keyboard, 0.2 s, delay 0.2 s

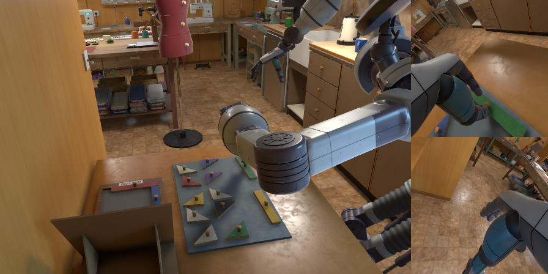R 308 514 1721, 0 100 0, -97 0 25, 119, tips 21 -14 152, 30 130 154, 6 130 155. L 133 669 1190, 1 100 0, -25 1 -97, 12, tips 21 -35 153, 24 -81 155, 8 -55 92. Base. Camera 738, -2 44 90, 100 4 0

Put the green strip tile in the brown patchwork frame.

L> a1 f11
